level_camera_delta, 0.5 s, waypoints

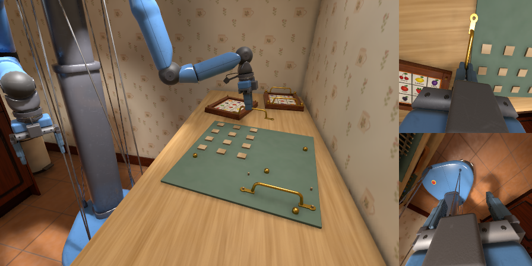R -501 378 606, 0 100 0, -77 0 -63, 94. L 228 341 956, 18 98 -11, -48 -1 -88, 7. Base. Camera 1233, 0 44 90, 100 0 0

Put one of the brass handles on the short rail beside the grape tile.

R500500500 L505500695501506500493 B500500500
